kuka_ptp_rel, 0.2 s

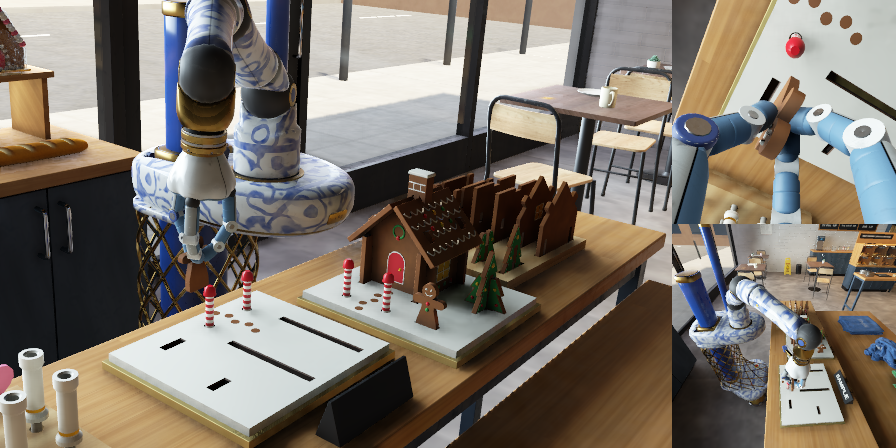R joints 66 53 26 55 -24 80 -45, 392 -488 157, -9 2 -100, 100 1 -9, 6, tips 0 -14 147, 7 7 145, -7 7 145. Torso joints 578. Base. Camera 1177 -1193 573, -58 75 -33, 78 63 6

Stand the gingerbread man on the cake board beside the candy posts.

PTP_REL {A1 -0.33, A2 6.54, A3 -1.20, A4 -7.75, A5 -0.76, A6 0.54, A7 -2.95}
GRIP(0.0)
